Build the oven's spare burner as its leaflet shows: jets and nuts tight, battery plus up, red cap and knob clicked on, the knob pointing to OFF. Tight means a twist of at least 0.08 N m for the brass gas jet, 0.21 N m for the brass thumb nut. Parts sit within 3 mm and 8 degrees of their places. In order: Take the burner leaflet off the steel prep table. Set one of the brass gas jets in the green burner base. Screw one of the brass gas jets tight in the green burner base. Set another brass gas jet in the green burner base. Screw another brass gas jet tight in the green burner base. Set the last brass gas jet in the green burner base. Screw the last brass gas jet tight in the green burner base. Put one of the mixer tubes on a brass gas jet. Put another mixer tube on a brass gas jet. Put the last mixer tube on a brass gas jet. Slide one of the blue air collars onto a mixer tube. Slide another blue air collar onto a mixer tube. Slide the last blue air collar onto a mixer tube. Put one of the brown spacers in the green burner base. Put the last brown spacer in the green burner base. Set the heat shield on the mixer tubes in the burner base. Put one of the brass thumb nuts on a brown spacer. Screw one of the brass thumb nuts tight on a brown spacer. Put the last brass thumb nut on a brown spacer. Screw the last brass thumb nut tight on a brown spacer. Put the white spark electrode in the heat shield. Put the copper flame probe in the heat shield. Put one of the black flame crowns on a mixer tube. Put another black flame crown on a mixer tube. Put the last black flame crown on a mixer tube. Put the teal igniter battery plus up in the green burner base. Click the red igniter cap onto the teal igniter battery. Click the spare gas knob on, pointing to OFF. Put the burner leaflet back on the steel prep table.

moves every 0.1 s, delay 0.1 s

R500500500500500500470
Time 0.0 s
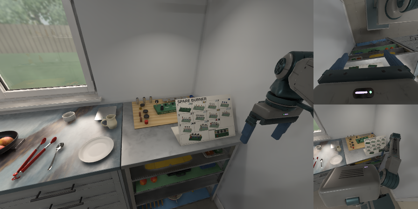C529 R585573319499600499401499486110e545530243

R495500501
R488499502
R473497503
R457495505
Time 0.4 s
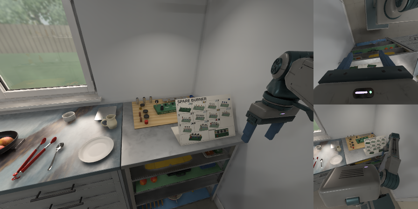C529 R580572320500600499401500486080e545530242

R443494507501500500500
R435494508
R434494508
R437494507
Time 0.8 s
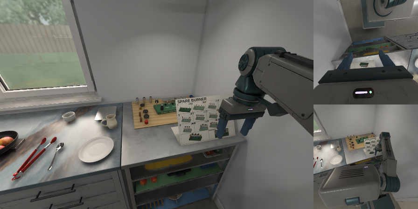C529 R556570323500600500401500486080e544531238

R446495507
R456496506
R468497504
R480498502
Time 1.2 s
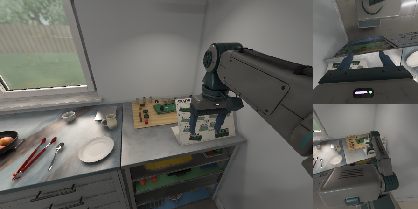C529 R539568325501600500401501486080e543530240

R490498501
R496499501
hold
hold
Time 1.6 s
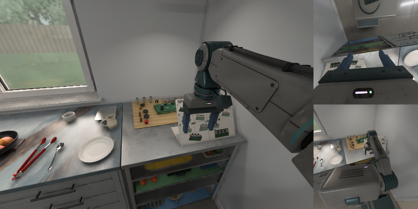C529 R535568326500600500401500486080e542530241

hold
B500500497
B500500491
B500500480
B500500468
B500500458
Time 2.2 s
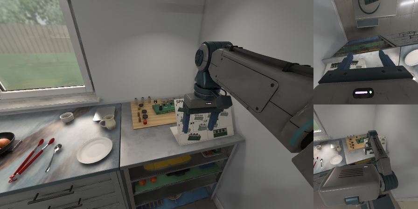C529 R535568326500600500401500486080e542530241

B500500449
B500500442
R501500500 B500500434
B500500428
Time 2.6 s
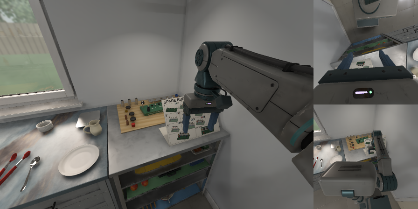C529 R535568326500600500401500486080e542530240

B500500422
B500500417
B500500414
B500500412
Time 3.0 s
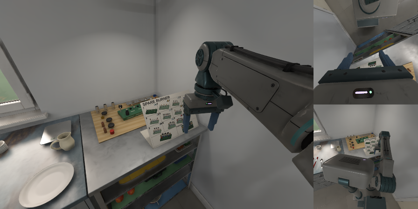C529 R535568326500600500401500486080e542530240

B500500411
B500500411
B500500413
B500500417
